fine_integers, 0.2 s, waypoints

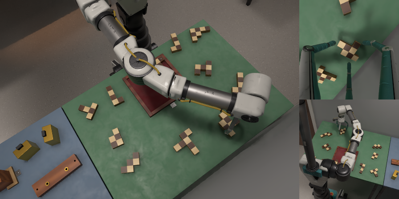R 717 20 47, 1 0 -100, 100 1 1, 101, tips 0 -57 200, 49 28 200, -49 29 200. Base. Camera 796 -373 961, -35 17 -92, 57 82 -7
71730,2012,4725,22131,22268,124,10103,0,-5678,19986,4934,2847,19998,-4934,2852,20001,0,0,0

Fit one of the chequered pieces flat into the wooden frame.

71647,1852,3701,22116,22255,-63,10078,0,-5675,19987,4919,2832,20000,-4916,2836,20002,2,14,1
